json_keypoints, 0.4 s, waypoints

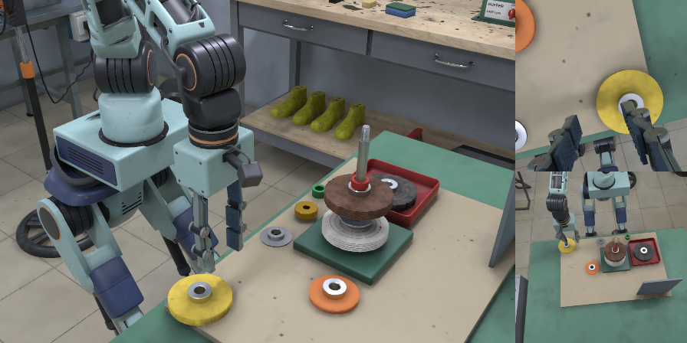R 476 -217 100, 0 1 -100, -1 -100 -1, 50. Base. Camera 922 -691 630, -53 67 -53, 78 62 0
{"arm": {"points": [475.2, -218.6, 220.3, 475.8, -182.4, 100.7, 475.3, -252.2, 100.0]}, "base": [0.0, 0.0, 0.000]}

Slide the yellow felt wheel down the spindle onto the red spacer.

{"arm": {"points": [465.3, -257.4, 205.0, 466.3, -222.1, 85.1, 465.8, -292.0, 84.9]}, "base": [0.0, -0.1, 0.000]}
